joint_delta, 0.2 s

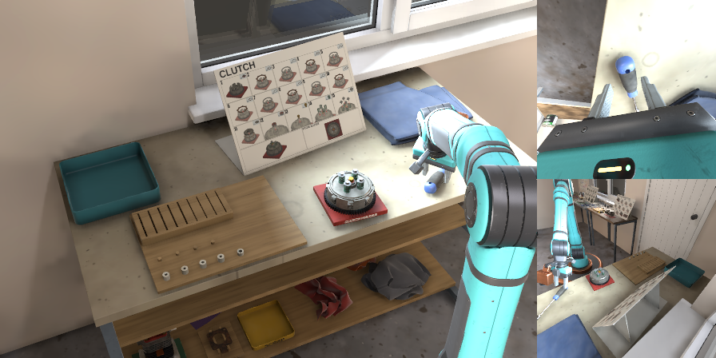R joints 46 0 117 -13 46 38, 465 -475 54, 8 -33 -94, 97 24 0, 50. Camera -161 671 1103, 57 -50 -65, -68 -74 -2

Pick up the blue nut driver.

R499516507493480522500
